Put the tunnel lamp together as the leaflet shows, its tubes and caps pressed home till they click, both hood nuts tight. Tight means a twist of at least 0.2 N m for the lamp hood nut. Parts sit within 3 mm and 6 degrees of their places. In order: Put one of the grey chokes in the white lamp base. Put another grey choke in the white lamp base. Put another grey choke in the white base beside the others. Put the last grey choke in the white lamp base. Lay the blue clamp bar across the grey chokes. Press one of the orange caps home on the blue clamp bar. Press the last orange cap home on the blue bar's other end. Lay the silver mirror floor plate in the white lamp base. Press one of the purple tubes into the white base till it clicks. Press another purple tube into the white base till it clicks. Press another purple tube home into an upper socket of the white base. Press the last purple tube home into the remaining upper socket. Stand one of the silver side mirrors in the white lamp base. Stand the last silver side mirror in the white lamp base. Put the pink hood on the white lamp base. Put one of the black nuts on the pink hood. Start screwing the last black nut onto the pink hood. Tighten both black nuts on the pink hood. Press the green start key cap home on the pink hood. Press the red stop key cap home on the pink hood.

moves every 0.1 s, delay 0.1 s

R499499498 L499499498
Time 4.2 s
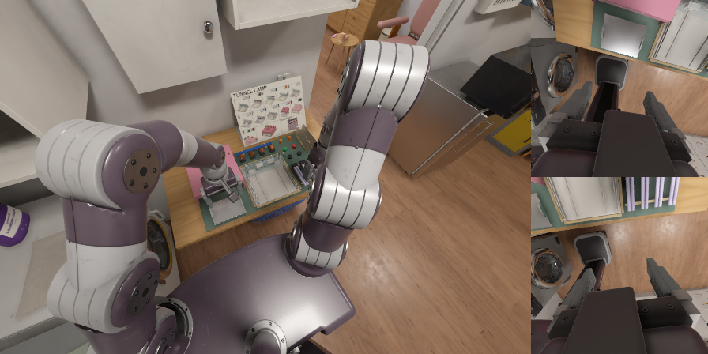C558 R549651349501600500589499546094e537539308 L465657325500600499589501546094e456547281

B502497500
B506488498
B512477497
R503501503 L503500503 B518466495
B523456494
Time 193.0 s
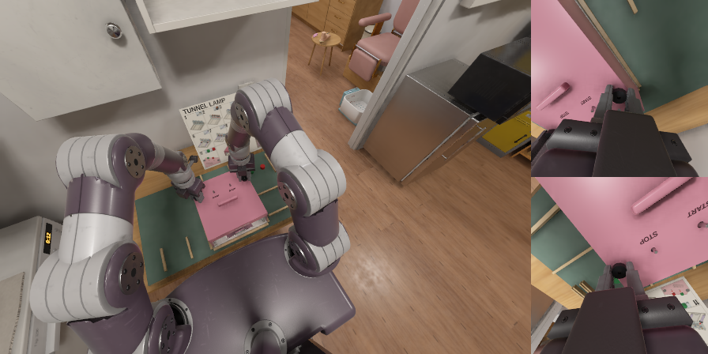C558 R480676359501600501400501499026e500562324 L434678334501600500409501541025e439564293

R500499498501556501500 L500499499500556501500
R500499499501556500500 L500499499500555500500
R499499499500556500500 L500499499500556500500
R499499499501555501500 L501499498500556500500
R499499499501555501500 L501499498500555500500
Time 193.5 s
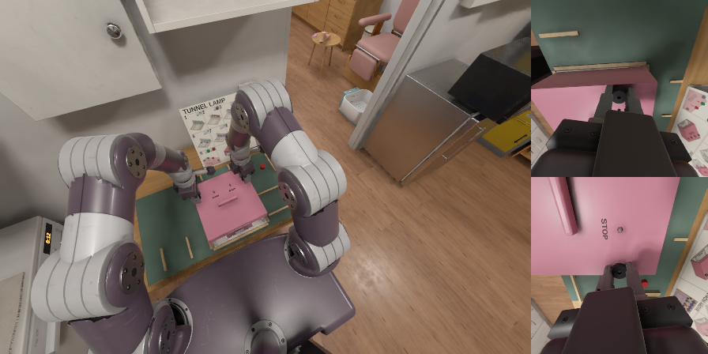C558 R480676359502600501447500585026e500562325 L433678335500600499489501599025e439564293

R499499500501555501500 L501499498500555499500
R499499500501555500500 L501499497500555500500
R499499500501555500500 L500499497500555500500
R499499501501556501500 L500499497499555500500
R499499501502555501500 L499499497499555500500
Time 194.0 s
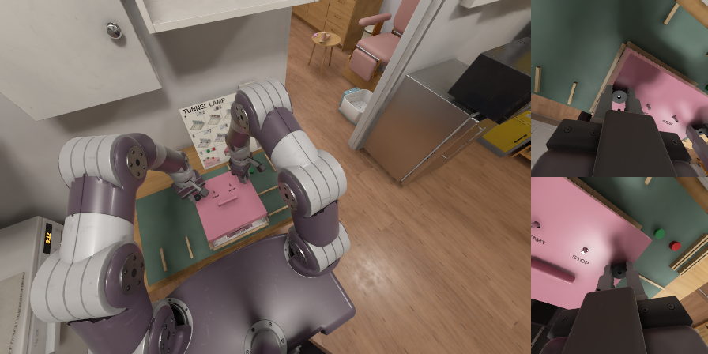C558 R480676359502600501544499590025e499562324 L434678335500600499578501562025e439564293

R499499501502555500500 L499499497499555501500
R499499501501555500500 L499499497500555501500
R500499501501555501500 L499499497500555501500
R500499502502555500500 L499499497499555501500
R500499502502555500500 L499499498499555501500
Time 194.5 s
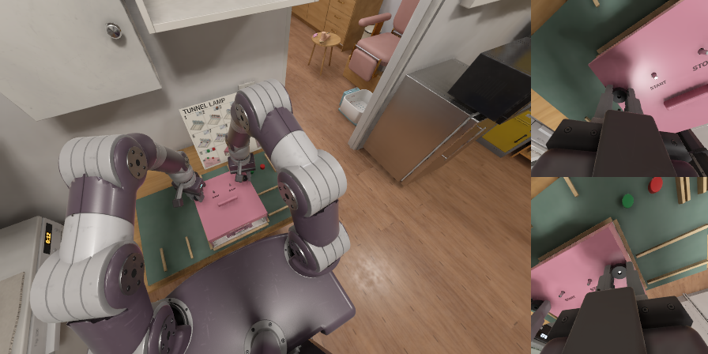C558 R480676359501600500600499510025e500562325 L434678335500600500594500466025e439564293

R500499501502555500500 L499499498500555501500
R501499501501555500500 L499499498500554501500
R501499501501555500500 L499499498500554501500
R501499501502555500500 L499499498500555501500
R501499501502554500500 L498499498500555501500
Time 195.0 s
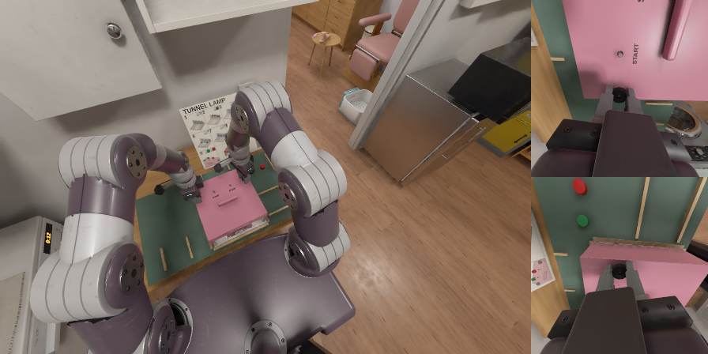C558 R480676359502600500560499420025e500562325 L434678335500600500521500402025e439564293

R501499501501555500500 L499499498500555501500
R501499501501555500500 L499499498500555501500
R501499500502555500500 L499499498500555501500
R501499500502555500500 L499499498500555501500
R501499500501551500500 L499499498500551500500
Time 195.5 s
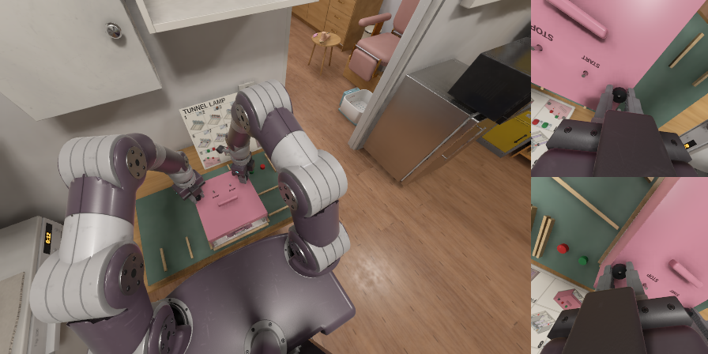C558 R480676359501600500465501406025e500562324 L434678335500600500428500431025e439564293

R501499500501533500500 L499499498500532500500
L499499498500512500500
hold
hold
R500499499500500500500 L500499499500500500500
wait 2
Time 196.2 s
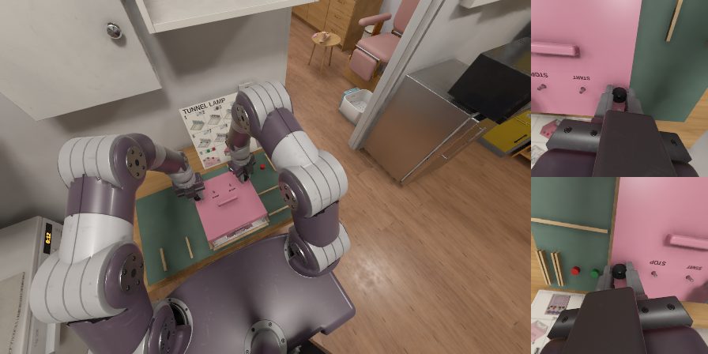C558 R480676359501600500431501427025e500562324 L434678335501600500407501464024e439564293

hold
R501499500501492499508 L499499499500492500510
R501499500501482499500 L499499498500481500508
R500499500500466500500 L499499498500466500500
R500499499499453500500 L500499499500453500500
R500499499499447500500 L500499499500447500500
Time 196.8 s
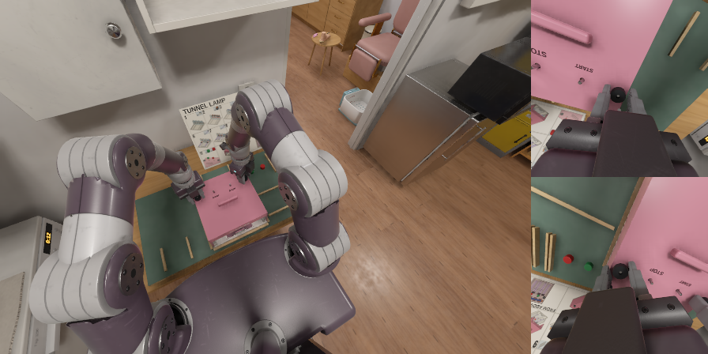C558 R480676359501600501462501408033e500562324 L434678334501600500426500433032e439564293

R500499499500445500500 L500499499500446500500
R500499499500445500500 L500499499500446500500
R501499498500445499500 L500499499500445500500
R501499499499446499500 L500499499500445500500
R500499499499446500500 L501499499500445500500
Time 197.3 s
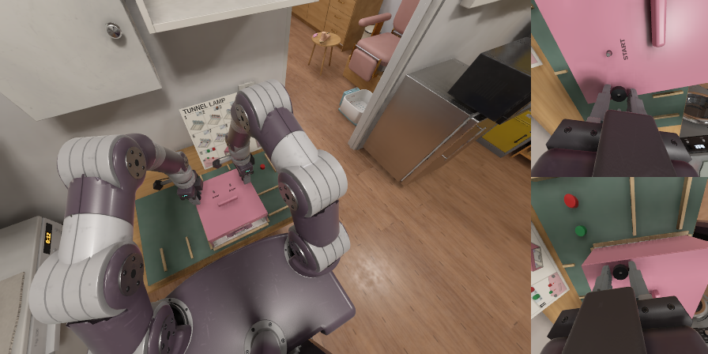C558 R480676359502600501558500419033e500562324 L433678334500600500517500402032e439564293

R500499499499445500500 L501499499500445500500
R500499499500445500500 L500499499500445500500
R500499499500445499500 L500499499500446500500
R500499499500446499500 L500499499500446500500
R500499499499446500500 L500499499500445500500
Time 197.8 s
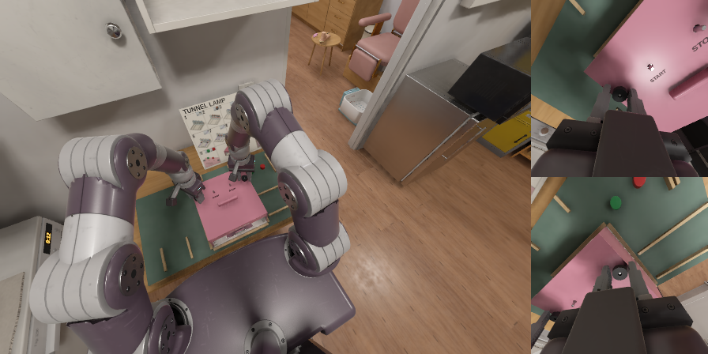C558 R480676359502600502600498507033e500562324 L433678335499600499593501462032e439564293

R501499499499445500500 L500499498500445499500
R501499499500445499500 L501500498500445499500
R500499499500445499500 L501500499500445500500
R499499498499445500500 L500499499500446500500
R500499499499445500500 L500499499500445500500
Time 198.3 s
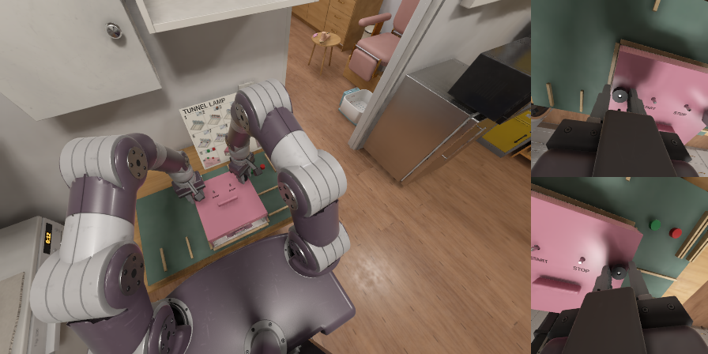C558 R480676359501600501548498588033e500562324 L434678335499600499581501559032e439564293

R501499499500445500500 L500499499500445500500
R500499499500446499500 L500499499500445500500
R500499499500445499500 L500499499500445500500
R500499499500445500500 L500499499501446500500
R500499499499445500500 L500499499501445500500
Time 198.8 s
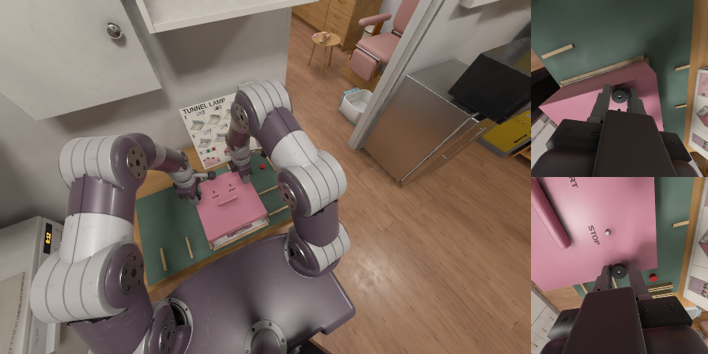C558 R480676359501600501450500587033e500562325 L433678335500600498493502600032e439564293

R500499499499445500500 L501499498500445499500
R500500499500446500500 L501500499500445499500
R500500499500445500500 L500500499500445500500
R500499499500445500500 L500499499500446500500
R500499499500450500490 L500499499500451500490
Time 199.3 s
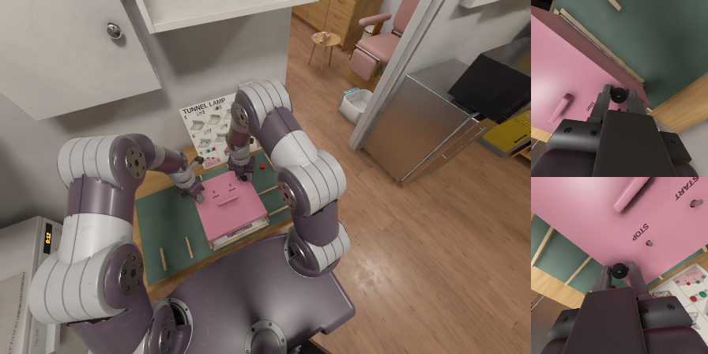C558 R480676359501600501400501504033e500562325 L434678334501600499411501546032e439564293

R501499499500475500500 L500499499500475500500
R501499499500506500500 L499499499500505500500
R501499499500532500500 L499499499500531501500
R501499499501548500496 L499499499500548501496
R501499499501554500500 L500499499500555500500
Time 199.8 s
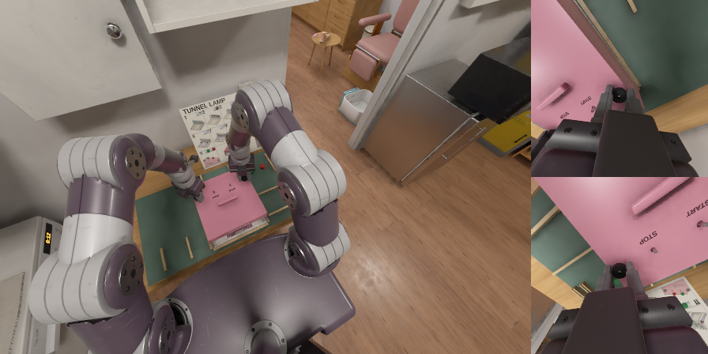C558 R480676359501600501400501501026e500562325 L434678335501600499410501543025e439564293

R500499499500555500500 L500499498500555500500
R500499499500555500500 L500499498500555500500
R500499499501555500500 L500499498500555500500
R499499499501555500500 L500499498500555500500
R499499499501555501500 L500499498500555500500
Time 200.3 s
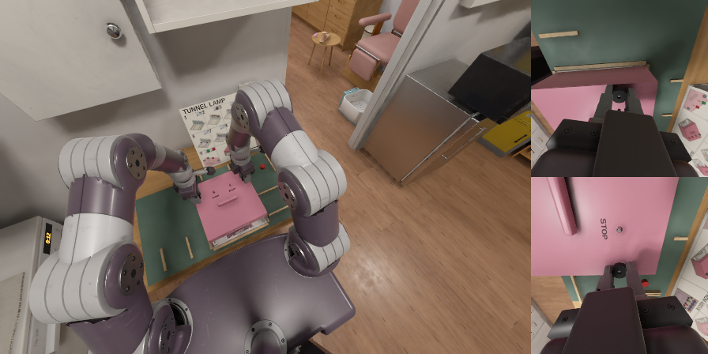C558 R480676359501600501448500585025e500562324 L434678335500600499489501599025e439564293

R498499500501554501500 L500499498500555500500
R498499500501555501500 L500499498500555500500
R498499501501555500500 L500499497500555500500
R498499501502555500500 L500499497500555500500
R498499501502555501500 L499499497499555500500
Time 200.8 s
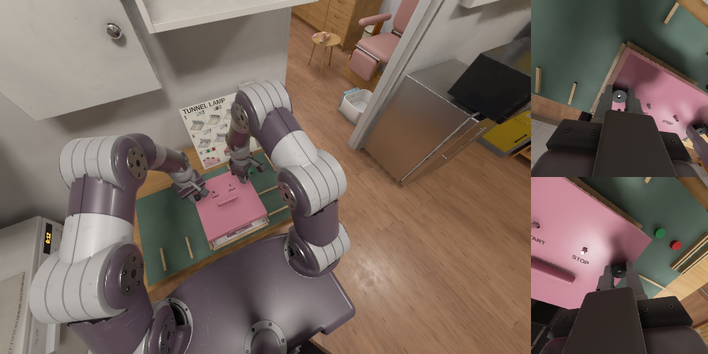C558 R480676359502600500545499589025e499562325 L433678335500600499579501561025e439565293

R498499502502555501500 L499499497499554501500
R499499502502555500500 L499499497500554501500
R499499502502555500500 L499499498500555501500
R500499503502554500500 L499499498499555501500
R500498503502555500500 L499499498499555501500
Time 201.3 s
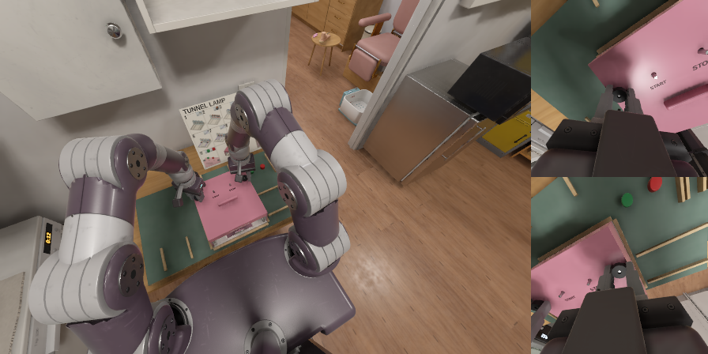C558 R480676359502600500600498509025e499562325 L434678335500600500594500465025e439564293

R500498503502555500500 L499499498500555501500
R501498503502555500500 L499499498500555501500
R501498502502555500500 L499499498500555501500
R502498502502555500500 L499499498500555501500
R502498502502555500500 L499499498500555501500
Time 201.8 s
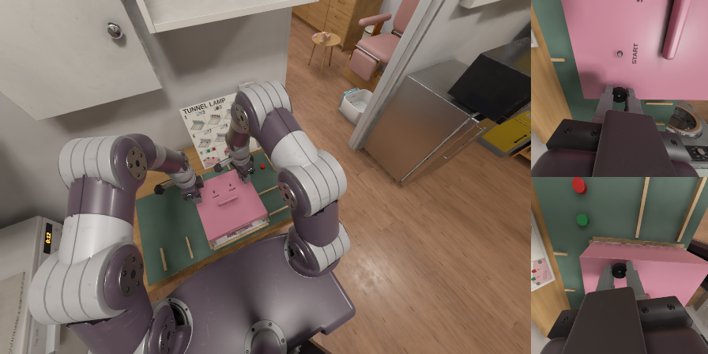C558 R480676359501600500560499420025e500562325 L434678335501600500519500402025e439564293

R502498501502555499500 L499499498501554501500
R502498501501555499500 L499499498501554501500
R502498501501554500500 L499499498501555501500
R502498500501555500500 L499499498500556501500
R502498500501552500500 L499499498500551501500
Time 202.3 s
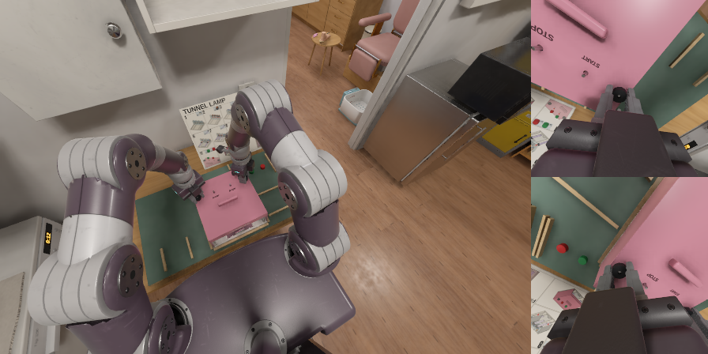C558 R480676359501600500464500407025e500562325 L434678335501600500427501432025e439564293

R502498500501533499500 L499499498500532501500
hold
hold
L499499498500500500500
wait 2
R500499499500500500500 L500499499500500500500
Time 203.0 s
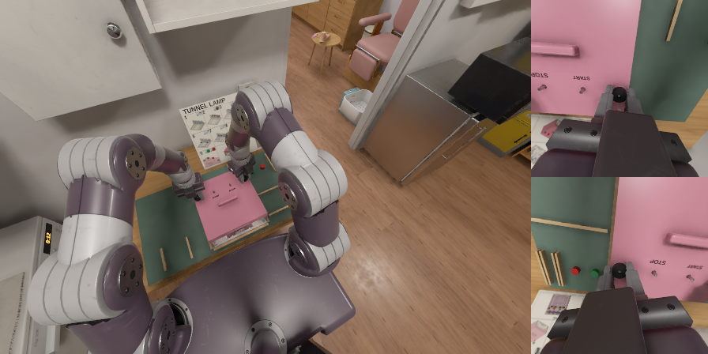C558 R480676359501600500431501428025e500562324 L434678335501600500406501465025e439564292

hold
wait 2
R501499499500492500510 L500499498500492500510
R502498499500482500508 L499499498500481500508
R502498499500466499500 L499499499500466500500
R501499499500452499500 L500499499500453500500
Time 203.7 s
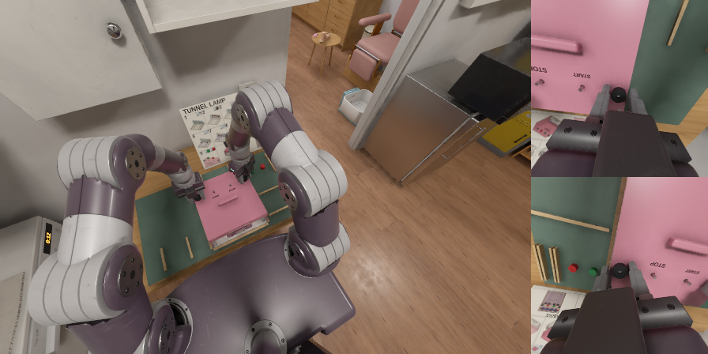C558 R480676359501600500437501423035e500562325 L434678335501600500410501457035e439564293

R500500499500447500500 L500499499500447500500
R500499499499446500500 L500499499500446500500
R500499499499445500500 L500499499500445500500
R500499499500445500500 L500499499500445500500
R500499499500445500500 L500499499500445500500
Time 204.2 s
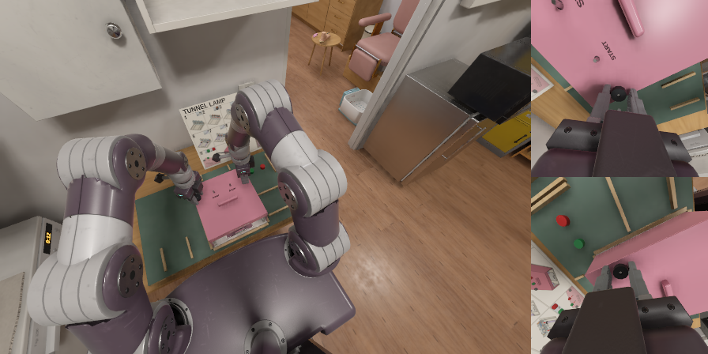C558 R480676359502600501531500405033e500562325 L433678335500600500486500401033e439564292

R500499498499445500500 L501499499500445500500
R500499498499446499500 L501499499500446500500
R501499499500445499500 L500499498500445500500
R501499499500445500500 L500499498500445499500
R500499499499445500500 L500499499500445499500
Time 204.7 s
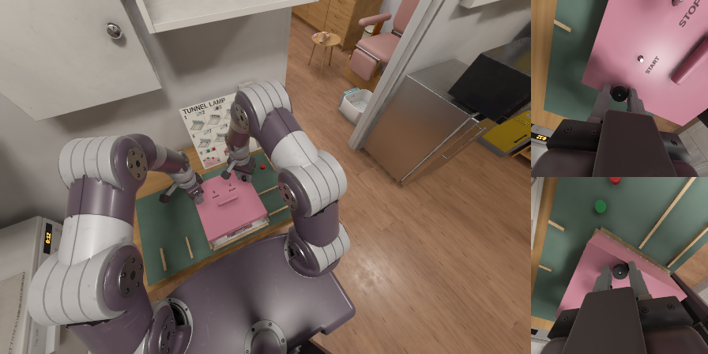C558 R480676359502600501597499476033e500562324 L433678335499600500577501436033e439564292

R500499499499446499500 L500499499500445500500
R500499499499445499500 L500500499500444500500
R500499499500445500500 L500500499500445500500
R500499499500445500500 L500499499500446499500
R500499499500445500500 L501498499500446499500
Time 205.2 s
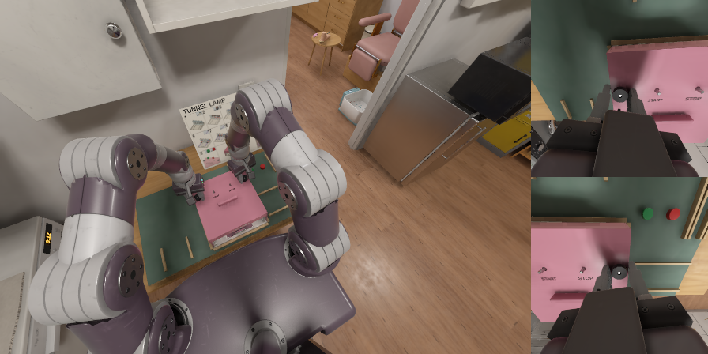C558 R480676359501600501572498570033e500562324 L433678334499600499595501533033e439565293

R500499499499445499500 L501499499500445500500
R500499499499445499500 L500499499500445500500
R500499500500446500500 L500499499500445500500
R500500499500445500500 L500499499500445500500
R500499499500445500500 L501499499500445500500
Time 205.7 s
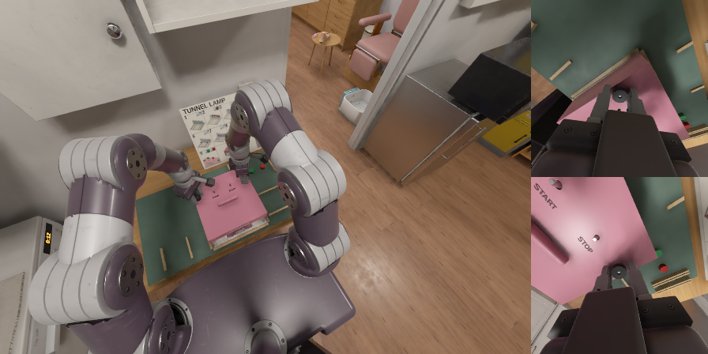C558 R480676359501600501479499598033e500562325 L434678334500600498522502597033e439565293

R500499499500445500500 L500499499501445500500
R501499499500445499500 L500499499501445500500
R501499499499445499500 L500499499500445500500
R500499499499445500500 L500499499500445500500
R500500499500445500500 L500500499500445500500
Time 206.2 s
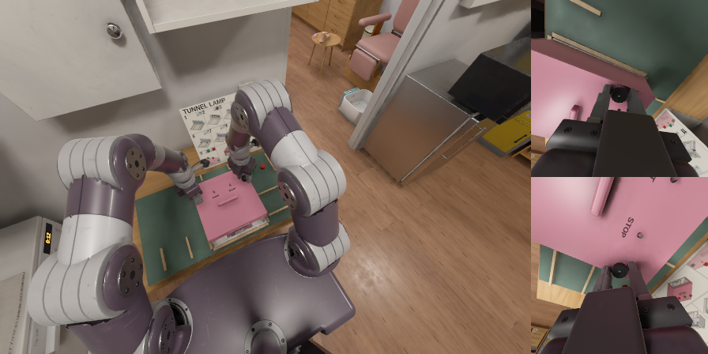C558 R480676359501600501406501533033e500562325 L434677335501600499429501570033e439564293

R500499498500450500467 L500500499500451500467
R500499498500476500500 L500499499500476500500
R501499499500504500500 L500499499500504500500
R501499499500522500500 L500499499500522500500
R501499499500530500500 L500499499501529500500
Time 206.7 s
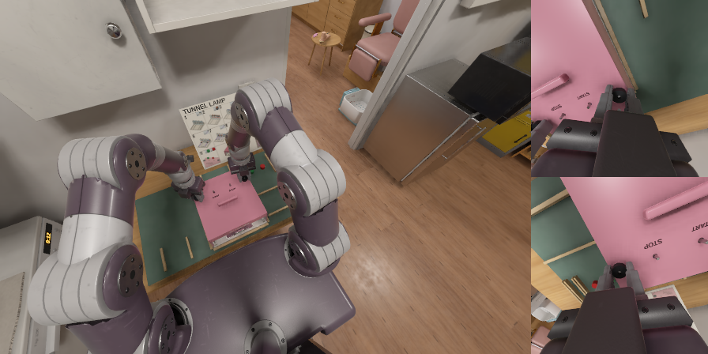C558 R480676359501600501403501475025e500562325 L434678335501600499402501520025e439564293

R501499499500532500500 L500499499501532500500
R500499499501532500500 L500499499500532500500
R500499499501532500500 L500499499500532500500
R500499499500532500500 L500499498500532500500
R500499499500532500500 L500499498500532500500
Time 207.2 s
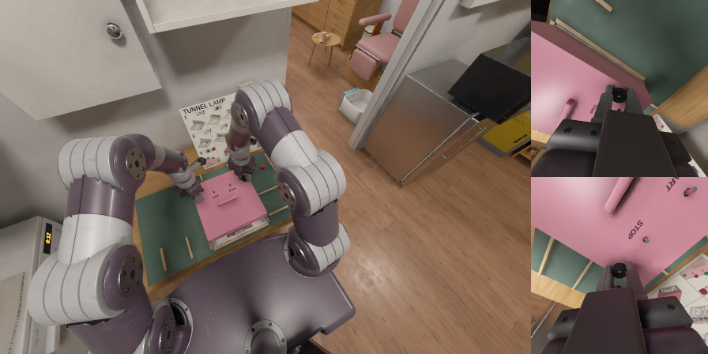C558 R480676359501600501405501532025e500562325 L434678335501600499428501569025e439565293

R500499499501532500500 L500499498500532500500
R500499499501532500500 L500499498500532500500
R499499499501532500500 L500499498500532500500
R499499500501532501500 L500499498500532500500
R499499500501531501500 L501499498501532500500
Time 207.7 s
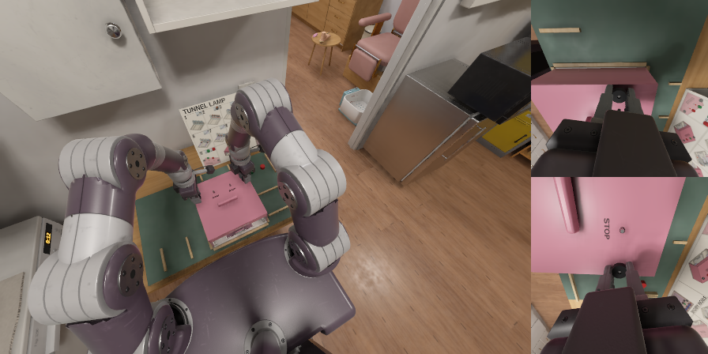C558 R480676359502600501439500580025e500562324 L433678335501600498479502598025e439565293

R499499500501532501500 L501499498501532500500
R499499500501532501500 L500499497500532500500
R499499500501532501500 L500499497500532500500
R499499500501532500500 L500499497500531501500
R499499501501532500500 L500499497500532501500
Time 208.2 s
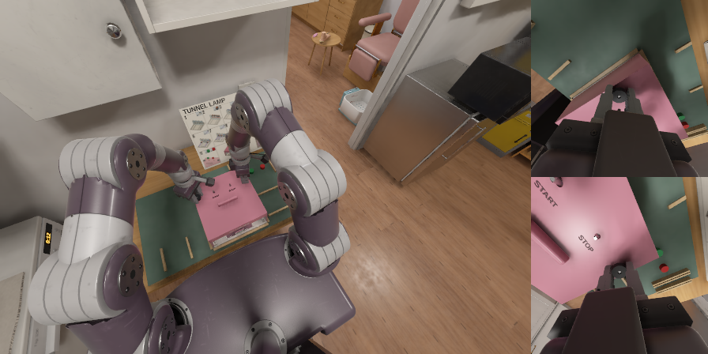C558 R480676359501600501494500600025e500562324 L433678335501600499537501593025e439565293

R499499501501532501500 L500499497500532500500
R499499501502532501500 L500499497499532500500
R499499501502532500500 L500499497499532500500
R499498501501532500500 L500499496499532500500
R499498501501532500500 L500498496499532500500
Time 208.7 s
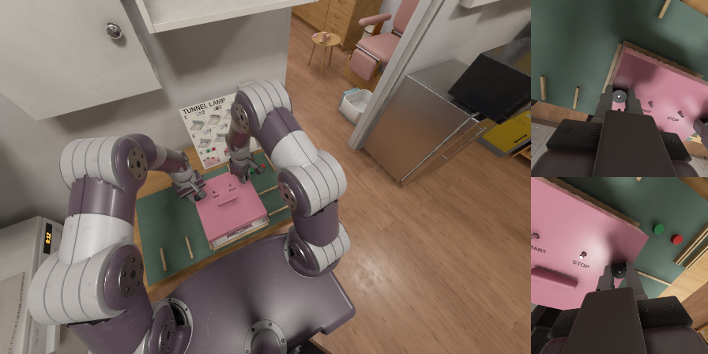C558 R480676359502600501551499586025e499562325 L434678335500600499583501556025e439565293

R500498501501531500500 L500498496499531500500
R500498501502532500500 L499498496499532501500
R500498501502532500500 L499498496500532501500
R500498502502532500500 L499498496500532501500
R500498502502532500500 L499498496499532501500
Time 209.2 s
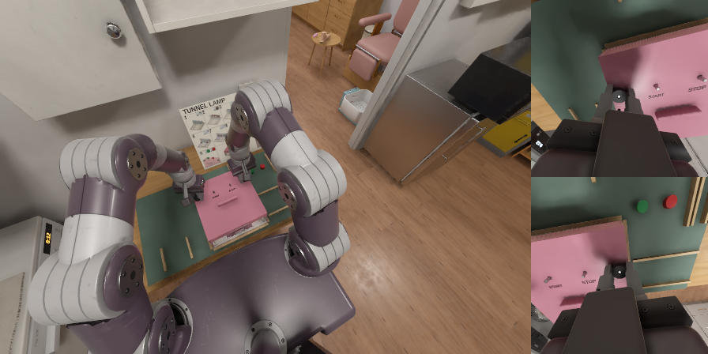C558 R480676358502600500590499543025e499562324 L434678335500600500600500500025e439565292

R500498502502532500500 L499498496499532501500
R500498502502532500500 L499498497499532501500
R500498502502531500500 L499498498499531501500
R501498502502532499500 L499498498499531501500
R501498502502532499500 L499498498500532501500
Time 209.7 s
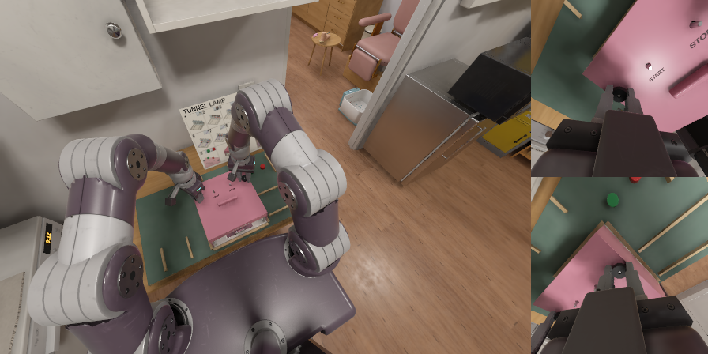C558 R480676359501600500599499485025e500562325 L434678335500600500583500444024e439565293

R501498502502532499500 L499498498500532501500
R501498501502531499500 L499498498500531501500
R501498501502532499500 L499498498500532501500
R501498501501532500500 L499498498500532501500
R501498501501533500500 L499498498500532501500
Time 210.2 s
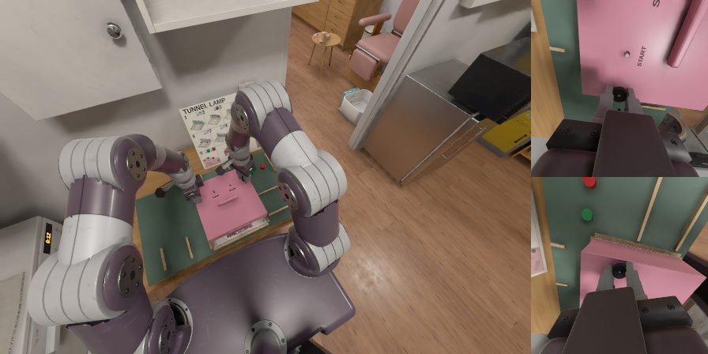C558 R480676359501600500574499433025e500562325 L434678335500600500538500408024e439564293

R501498501501532500500 L499498498500531501500
R500499499500499500500 L500499499500499500500
hold
hold
hold
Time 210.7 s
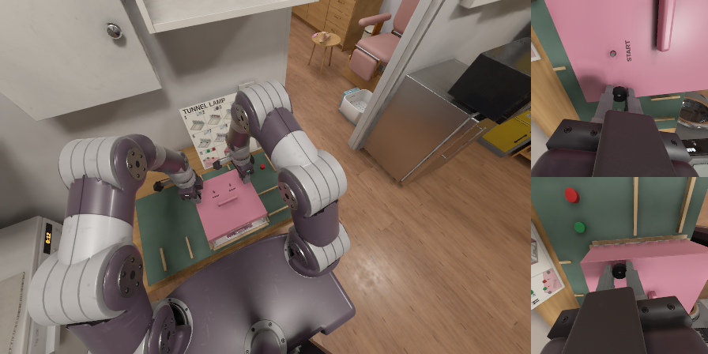C558 R480676359501600500556500417025e500562325 L434678335500600500516500401024e439565293

hold
L501499499500506500500
L501499499500515500500
L501499499500523500500
L501499499500526500500
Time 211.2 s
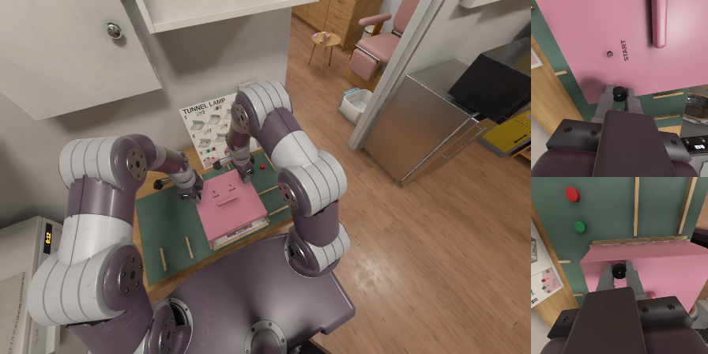C558 R480676359501600500557500418025e500562325 L434678335500600500503500400024e439565293

R500499499500500500500 L500499499500491500500
hold
hold
hold
hold
R500499499500500500512 L500499499500499500512
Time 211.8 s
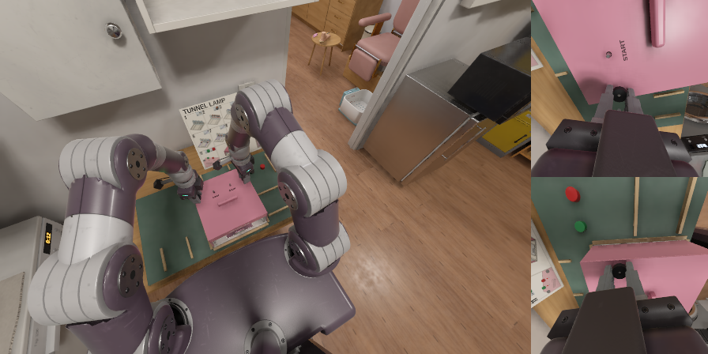C558 R480676359501600500557500418025e500562325 L434678335500600500505500400024e439565293

hold
hold
hold
hold
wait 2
R501488499 L500490499
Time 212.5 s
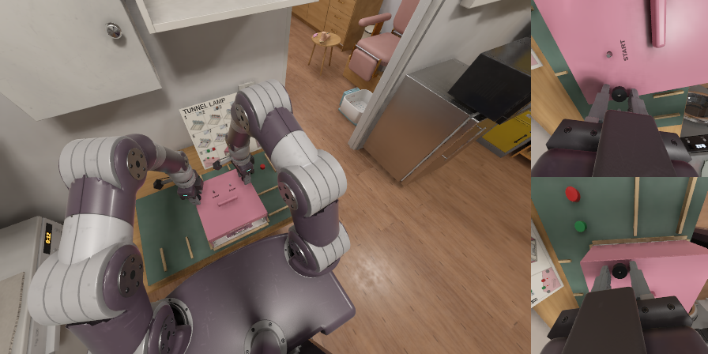C558 R480676359501600500557499418037e500562325 L434678335500600500506500400036e439565293

R501477499 L499482497500499500500
R501470502500497500500 L495480489501498500500
R501470506500493500503 L488484479500497500500
R502481516500484500500 L480490470500495500500
R504495527499474500500 L474494463500493500500
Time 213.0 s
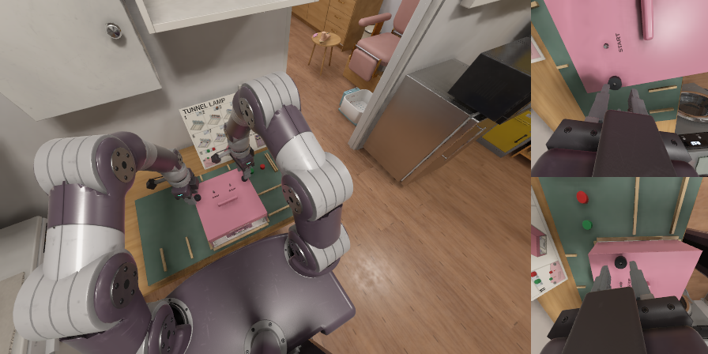C558 R480665360501600500561500421040e503556321 L431671331500600500509500400036e438559287

R506506534499466500500 L472496459499493500500
R507511538500463500500 L472497458499493501500
R506518534500466500500 L472497457499493501500
R506526527500472501500 L472497457499493501500
R504538520501479501500 L475497462499493501500
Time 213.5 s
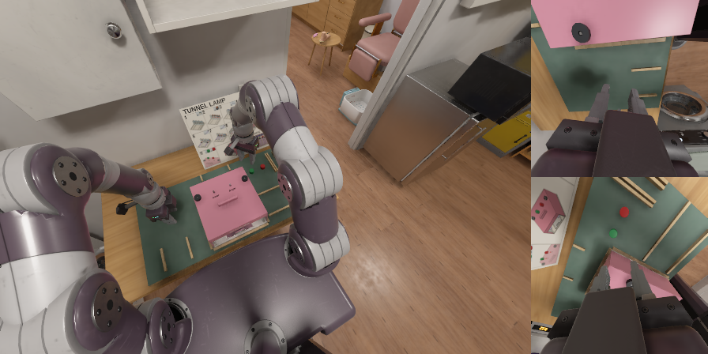C558 R483668377501600499594498467040e504565332 L417668310500600500521500402036e431551275

R503547514501485500500 L479497467499494501500
R503547510501489500500 L486498477499496501500
R502542507501492500500 L491499486
R501530503 L496499493
R501517500
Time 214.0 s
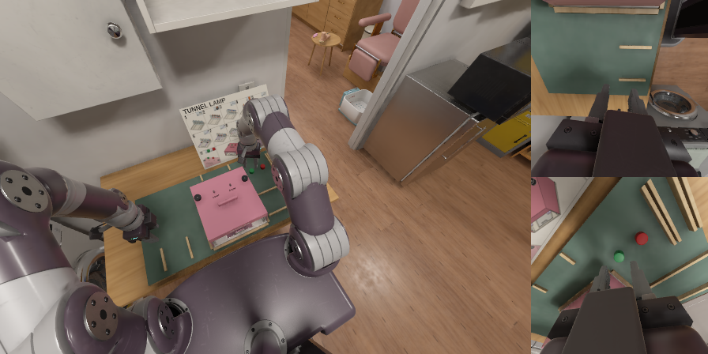C558 R484690386501600498600498494040e502583343 L408667296500600500530500405036e426549267

R501507499
hold
hold
R500499499
hold
hold
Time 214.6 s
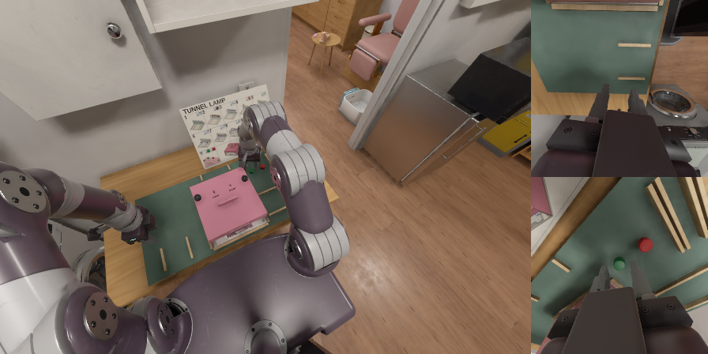C558 R485695386501600499600499495040e501587344 L408667295499600499530500405036e426548267

hold
L501499500
hold
L501500499
hold
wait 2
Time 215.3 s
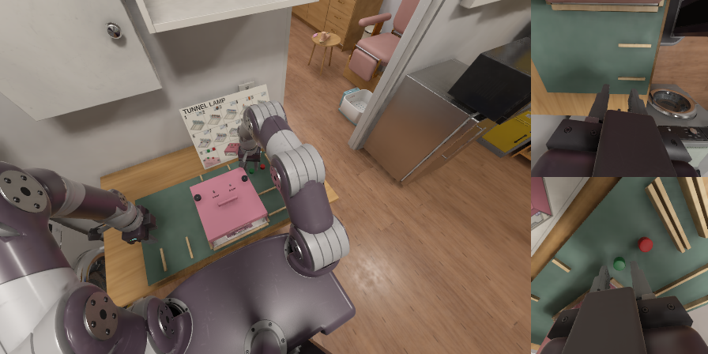C558 R485695386501600499600499495040e501587344 L408668295499600499530500405036e426549267

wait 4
R501499499
hold
hold
hold
R501507499
R501514499501500501500
R500515500
R500512500
R501507499
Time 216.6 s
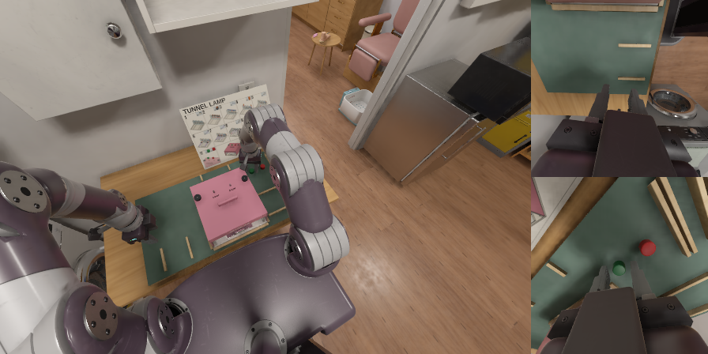C558 R485700386501600500600499495040e501590345 L408668295499600499530500405036e426549267

hold
hold
R500498499500500501461
hold
hold
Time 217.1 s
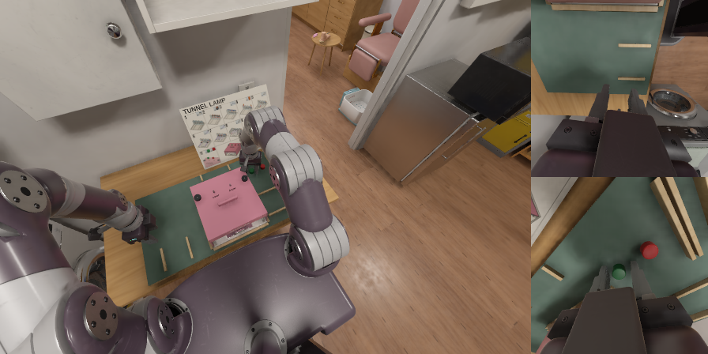C558 R485702386500600500600500494040e501592345 L408668295499600499530500405036e426549267

hold
hold
hold
hold
hold
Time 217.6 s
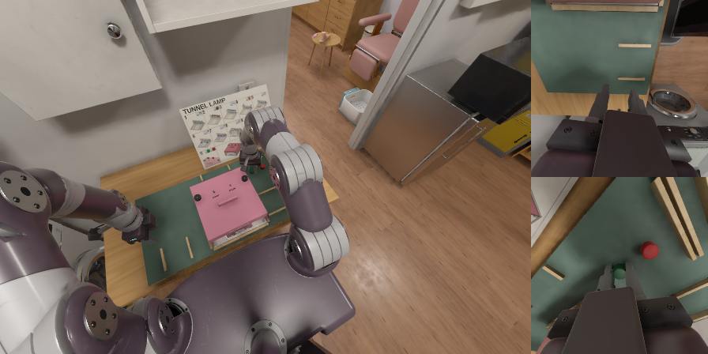C558 R485702386500600500600500495023e501591345 L408668295499600499530500405036e426549267

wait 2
R500489499
R499476499
R497463496500499500500
R495454493
R493448491
